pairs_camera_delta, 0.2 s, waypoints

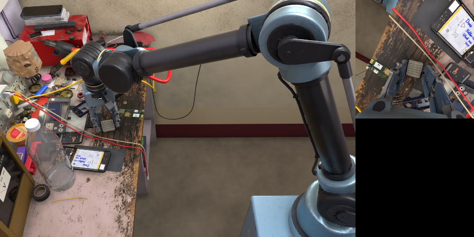R -236 7 1061, 1 66 75, -95 25 -21, 48. Camera 1588, -1 -66 -75

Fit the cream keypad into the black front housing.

position x=+0 y=+1 z=+1 rotation rx=+0.0 ry=+0.1 rz=+0.0
